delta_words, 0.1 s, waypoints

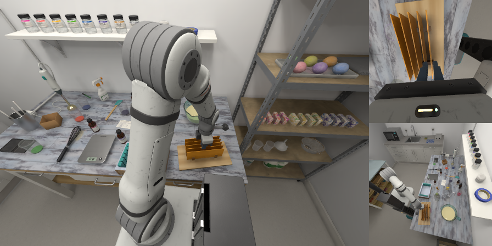R 99 607 405, 0 100 1, 11 0 -99, 14. Base. Head -84 47. Camera 757, 0 73 68, 100 0 0

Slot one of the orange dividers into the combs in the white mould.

R down 45 tipaway 0 B500500500 E504499
